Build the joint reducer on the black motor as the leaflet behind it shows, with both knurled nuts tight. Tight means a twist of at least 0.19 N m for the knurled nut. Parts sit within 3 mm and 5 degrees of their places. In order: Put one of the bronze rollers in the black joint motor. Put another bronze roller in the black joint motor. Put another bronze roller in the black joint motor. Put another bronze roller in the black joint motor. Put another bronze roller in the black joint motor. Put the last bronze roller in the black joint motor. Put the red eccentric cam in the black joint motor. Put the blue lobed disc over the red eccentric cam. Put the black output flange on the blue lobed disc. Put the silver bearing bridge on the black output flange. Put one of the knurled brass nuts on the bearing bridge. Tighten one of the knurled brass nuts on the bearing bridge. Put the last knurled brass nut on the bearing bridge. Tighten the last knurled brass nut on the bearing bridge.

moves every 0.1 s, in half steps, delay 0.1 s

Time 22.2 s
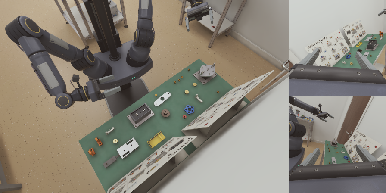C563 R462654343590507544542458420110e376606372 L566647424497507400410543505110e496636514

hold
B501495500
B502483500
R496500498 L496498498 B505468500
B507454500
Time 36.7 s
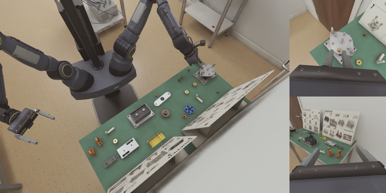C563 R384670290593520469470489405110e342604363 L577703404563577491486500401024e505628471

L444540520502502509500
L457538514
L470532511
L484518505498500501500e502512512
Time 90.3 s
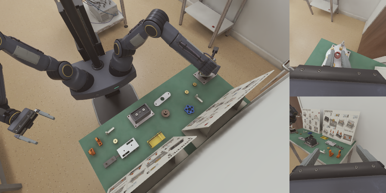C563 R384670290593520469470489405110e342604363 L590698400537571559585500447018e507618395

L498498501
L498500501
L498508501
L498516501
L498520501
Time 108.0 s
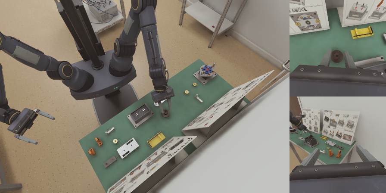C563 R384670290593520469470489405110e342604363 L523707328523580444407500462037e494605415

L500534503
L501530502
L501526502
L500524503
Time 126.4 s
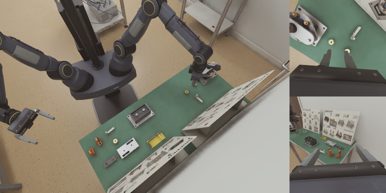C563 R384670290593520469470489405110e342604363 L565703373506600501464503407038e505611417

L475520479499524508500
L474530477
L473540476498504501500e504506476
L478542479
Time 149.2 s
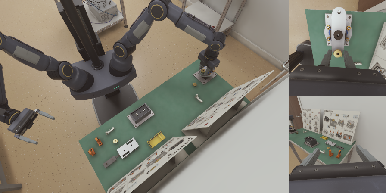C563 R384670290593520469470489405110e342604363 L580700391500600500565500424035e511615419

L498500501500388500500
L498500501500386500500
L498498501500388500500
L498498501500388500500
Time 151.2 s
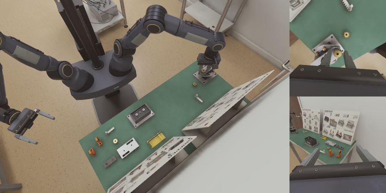C563 R384670290593520469470489405110e342604363 L580700391500600500400500495035e506616398

L498500501500388500500
L498500501500388500500
L498500501500412500500
L498498501500456500500
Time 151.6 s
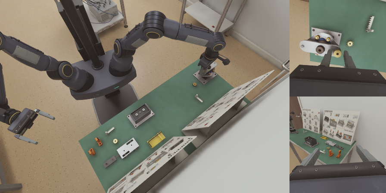C563 R384670290593520469470489405110e342604363 L580701390500600500435500424035e505618391

hold
hold
L498498501500500500465
hold
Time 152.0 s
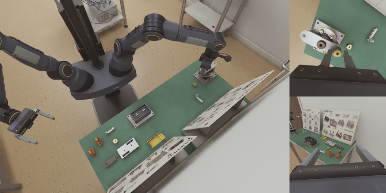C563 R384670290593520469470489405110e342604363 L579700390500600500452500413035e505619390

hold
hold
hold
hold
L498498501500526500500
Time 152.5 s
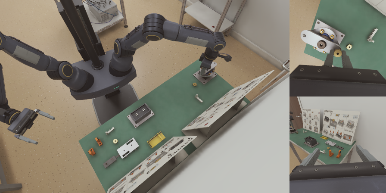C563 R384670290593520469470489405110e342604363 L580700391500600500452500412023e505619390

L498500501500568500500
L498500501500600500500
L498498501500612500500
L497498500500614500500
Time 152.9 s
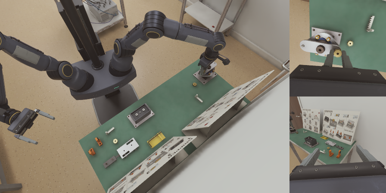C563 R384670290593520469471489405110e342604363 L580700391500600500421500439023e505617393

L497498500500612500500
L497498500498614501500
L497498500498614501500
L497498500498612501500
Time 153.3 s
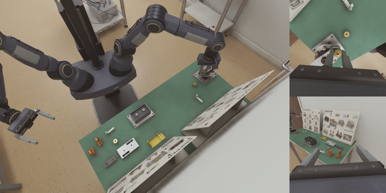C563 R384670290593520469471489405110e342604363 L580700391500600501401500516023e506616400

L497498500498612501500
L497498500498614501500
L497498500500614500500
L496498501500614500500
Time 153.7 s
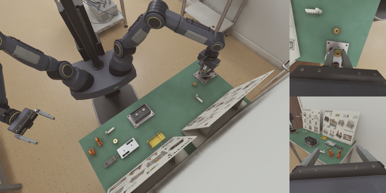C563 R384670290593520469471489405110e342604363 L580700391500600500443500582023e508615406

L496498501500614500500
L496498501498612501500
L496498501501614502500
L496498501501614502500
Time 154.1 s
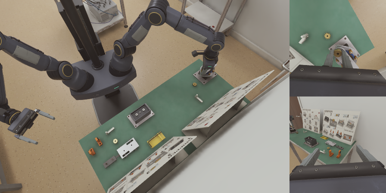C563 R384670290593520469471489405110e342604363 L580701391501600500520500598023e509614410

L496498501500612500500
L496498501500614500500
L497498503500612500500e503502507
L497498503500612500500
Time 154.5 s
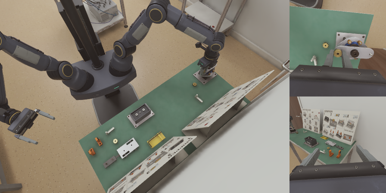C563 R384670290593520469471489405110e342604363 L580701390500600500585500553023e510614414

L497498503500612500500
L497498503500614500500
L497498503500616500500
L497498503500614500500
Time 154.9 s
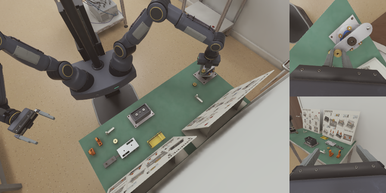C563 R384670290593520469471489405110e342604363 L580701390500600500597500476023e511615416

L498498501502614499500
L498498501502614499500
L498498501500614500500
L498498501500614500500
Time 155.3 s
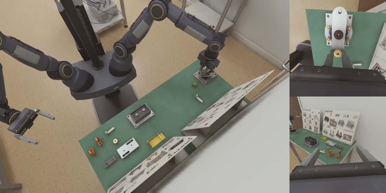C563 R384670290593520469471489405110e342604363 L580701390500600500549500413023e512615419

L498498501500614500500
L498496501500588500500
L498496501500544500500
hold
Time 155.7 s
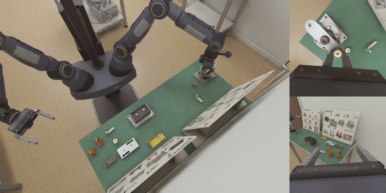C563 R384670290593520469471489405110e342604363 L580701391500600500476500403023e513616422

L498496501500502500500
hold
hold
L498496501500500500512
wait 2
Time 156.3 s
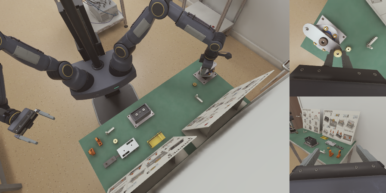C563 R384670290593520469470489405110e342604363 L580701391500600500470500405023e513616422

hold
hold
L498500501
L498500501500476500500
L498500501500432500500
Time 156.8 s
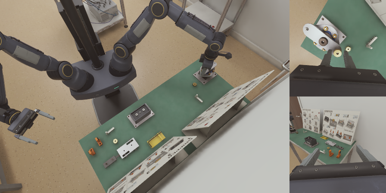C563 R384670290593520469470489405110e342604363 L580700390500600500470500405035e513616422

L498498501500400500500
L498498501500388500500
L500498503500386500500
L498500501500386500500
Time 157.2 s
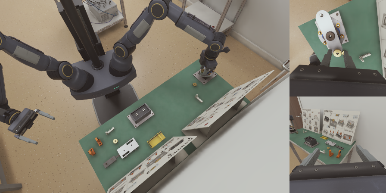C563 R384670290593520469470489405110e342604363 L580700390500600500530500405035e512616420

L498498501500386500500
L498498501500388500500
L498498501500386500500
L498500501500388500500
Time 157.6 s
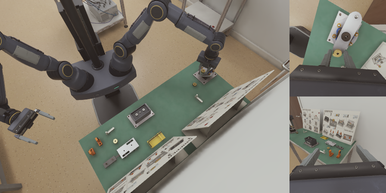C563 R384670290593520469470489405110e342604363 L580700391500600500590500456035e511615418

L497498503500388500500
L498498501500386500500
L498498501500388500500
L498500501500386500500
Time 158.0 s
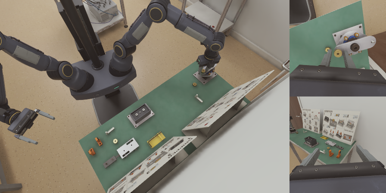C563 R384670290593520469470489405110e342604363 L580700391500600500594500534035e510615415

L498498501500386500500
L498498501500386500500
L498498501500386500500e494500474
L498498501500388500500
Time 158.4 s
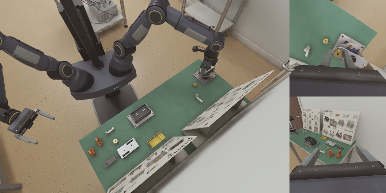C563 R384670290593520469470489405110e342604363 L580700390500600500539500592035e509614411

L498498501500386500500
L500498503500388500500
L498500501500388500500
L498500501500388500500
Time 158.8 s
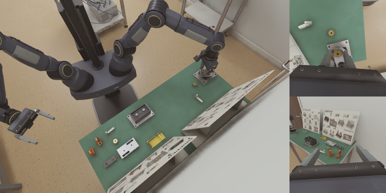C563 R384670290593520469470489405110e342604363 L580700391500600500460500592035e508615406

L498498501499390498500
L498498501499388498500
L498498501500386500500
L498500501500388500500
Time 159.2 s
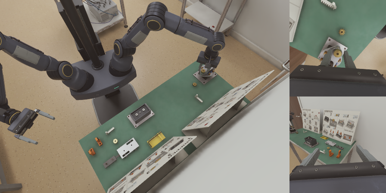C563 R384670290593520469470489405110e342604363 L580700390500600500406500534035e507615401

L498500501500388500500
L500498503500388500500
L500498503500388500500e494514461
L498498501500386500500
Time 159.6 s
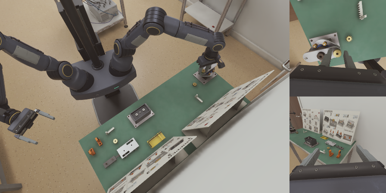C563 R384670290593520469470489405110e342604363 L580700391500600500410500457035e506617396

L498500501500412500500
L500498500500454500500
hold
L498498501
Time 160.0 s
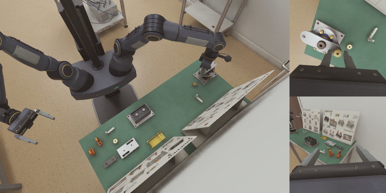C563 R384670290593520469470489405110e342604363 L580700390500600500451500413035e505619389

L498500504500502500465
hold
L498498501
hold
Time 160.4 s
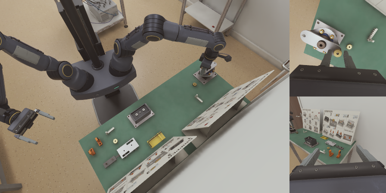C563 R384670290593520469470489405110e342604363 L580701391500600500451500413035e505619390

hold
hold
hold
hold
L498498501500524500500
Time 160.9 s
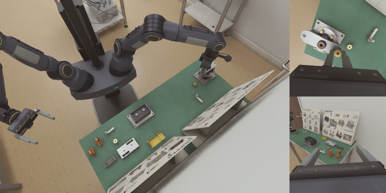C563 R384670290593520469470489405110e342604363 L580700391500600500451500413023e505619389

L498498501500568500500
L498498501499600498500
L498498501499610498500
L497498500500610500500
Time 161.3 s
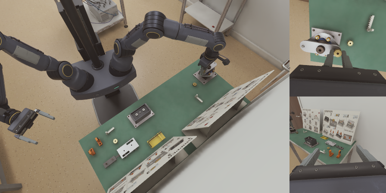C563 R384670290593520469471489405110e342604363 L580700391500600500420500440023e505618393

L497498500500614500500
L497498500500614500500
L497498500498616501500
L497498500498614501500
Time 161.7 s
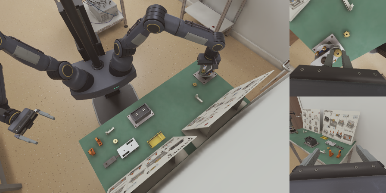C563 R384670290593520469471489405110e342604363 L580700391500600501401500515023e506616400

L497498500498612501500
L497498500500612500500
L497498500500612500500
L496498501500614500500
